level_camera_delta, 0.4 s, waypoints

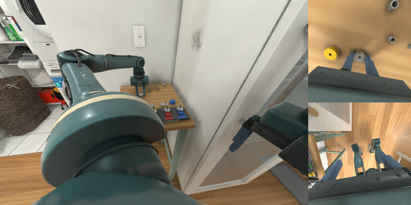R 205 211 72, 0 100 0, 43 0 -90, 110. L -90 364 598, 0 100 0, 99 0 14, 32. Base. Head 65 36. Camera 379, 0 59 81, 100 0 0

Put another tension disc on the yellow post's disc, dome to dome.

L500500500500500500492 B500500500 E500500
